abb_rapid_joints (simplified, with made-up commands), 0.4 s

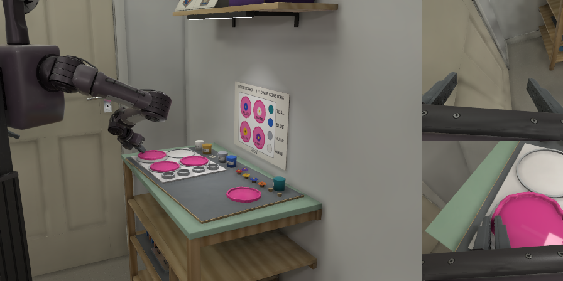R joints 60 44 -95 110 -22 -62 -68, 532 -97 850, 72 3 -69, 4 -100 0, 6. L joints -15 118 -80 113 62 12 -124, 304 497 918, 78 -23 -58, -53 -74 -42, 110. Torso joints 742. Base. Camera -790 -1325 1389, 81 52 -27, 54 -84 0
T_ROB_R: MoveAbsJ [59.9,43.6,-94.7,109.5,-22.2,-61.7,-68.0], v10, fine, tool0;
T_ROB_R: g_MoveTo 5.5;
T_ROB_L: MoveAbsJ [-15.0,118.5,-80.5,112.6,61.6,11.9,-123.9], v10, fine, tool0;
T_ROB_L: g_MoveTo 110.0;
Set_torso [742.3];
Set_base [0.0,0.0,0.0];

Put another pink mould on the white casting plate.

T_ROB_R: MoveAbsJ [60.1,43.4,-95.6,109.1,-21.1,-61.5,-68.4], v10, fine, tool0;
T_ROB_R: g_MoveTo 4.8;
Set_base [0.0,0.1,0.0];
